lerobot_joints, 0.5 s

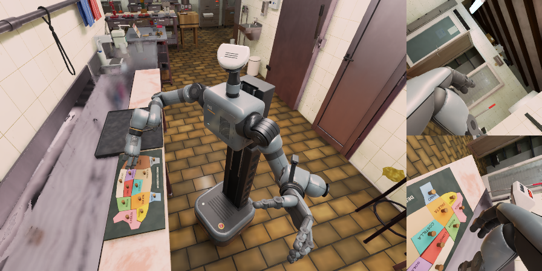R joints 35 61 -33 130 51 -68 -9, 561 -142 180, 43 -23 -87, 44 90 -3, 55, tips 17 11 124, 27 83 125, 6 82 125, -13 40 66. L joints -16 24 66 137 -129 43 -93, 396 504 436, 97 -18 17, -16 -98 -12, 96, tips 17 13 122, 29 -106 123, 6 -107 125, -18 -107 121. Torso joints 709. Base. Camera 638 558 874, -45 -60 -66, -80 60 -1
{"right_j1.pos": 35.1, "right_j2.pos": 61.1, "right_j3.pos": -33.0, "right_j4.pos": 130.3, "right_j5.pos": 50.7, "right_j6.pos": -68.2, "right_j7.pos": -9.0, "right_grip.pos": 57, "right_thumb_x.pos": 16.7, "right_thumb_y.pos": 10.9, "right_thumb_z.pos": 123.9, "right_index_x.pos": 26.8, "right_index_y.pos": 82.7, "right_index_z.pos": 125.0, "right_middle_x.pos": 5.6, "right_middle_y.pos": 82.2, "right_middle_z.pos": 125.1, "right_ring_x.pos": -13.1, "right_ring_y.pos": 40.1, "right_ring_z.pos": 66.4, "left_j1.pos": -16.5, "left_j2.pos": 24.2, "left_j3.pos": 65.8, "left_j4.pos": 137.0, "left_j5.pos": -128.6, "left_j6.pos": 42.6, "left_j7.pos": -92.8, "left_grip.pos": 100, "left_thumb_x.pos": 16.8, "left_thumb_y.pos": 12.6, "left_thumb_z.pos": 122.0, "left_index_x.pos": 29.1, "left_index_y.pos": -106.0, "left_index_z.pos": 123.5, "left_middle_x.pos": 5.6, "left_middle_y.pos": -106.9, "left_middle_z.pos": 124.6, "left_ring_x.pos": -18.0, "left_ring_y.pos": -107.0, "left_ring_z.pos": 121.0, "t1.pos": 709.5, "forward.pos": 0.0, "left.pos": 0.0, "turn_left.pos": 0.0}

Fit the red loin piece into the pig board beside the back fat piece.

{"right_j1.pos": 28.4, "right_j2.pos": 66.0, "right_j3.pos": -29.0, "right_j4.pos": 139.1, "right_j5.pos": 50.4, "right_j6.pos": -68.5, "right_j7.pos": -5.7, "right_grip.pos": 58, "right_thumb_x.pos": 16.8, "right_thumb_y.pos": 10.7, "right_thumb_z.pos": 123.9, "right_index_x.pos": 26.4, "right_index_y.pos": 82.9, "right_index_z.pos": 125.0, "right_middle_x.pos": 5.6, "right_middle_y.pos": 82.3, "right_middle_z.pos": 125.0, "right_ring_x.pos": -13.1, "right_ring_y.pos": 40.2, "right_ring_z.pos": 66.3, "left_j1.pos": -16.4, "left_j2.pos": 24.3, "left_j3.pos": 65.8, "left_j4.pos": 137.0, "left_j5.pos": -128.7, "left_j6.pos": 42.7, "left_j7.pos": -92.8, "left_grip.pos": 100, "left_thumb_x.pos": 16.8, "left_thumb_y.pos": 12.6, "left_thumb_z.pos": 122.0, "left_index_x.pos": 29.1, "left_index_y.pos": -105.9, "left_index_z.pos": 123.5, "left_middle_x.pos": 5.6, "left_middle_y.pos": -106.9, "left_middle_z.pos": 124.6, "left_ring_x.pos": -18.0, "left_ring_y.pos": -107.0, "left_ring_z.pos": 121.0, "t1.pos": 709.5, "forward.pos": 0.0, "left.pos": 0.0, "turn_left.pos": 0.0}
